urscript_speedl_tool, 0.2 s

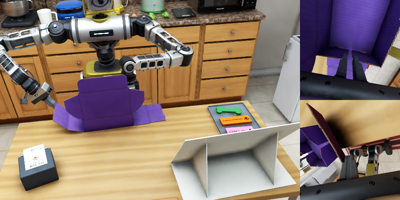R -469 770 1060, 57 82 3, -82 56 10, 0. L -113 766 1061, 0 100 -1, -15 1 99, 14. Base. Camera 840, -1 57 82, 100 3 0

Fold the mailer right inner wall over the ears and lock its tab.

speedl(in_tool([-0.024, -0.195, -0.034, -0.02, 0.27, -0.22]), a=5) # right
rq_move(209) # right
speedl(in_tool([0.000, 0.000, 0.000, 0.00, 0.00, 0.00]), a=5) # left
rq_move(216) # left
set_base([0.000, 0.000, 0.00])
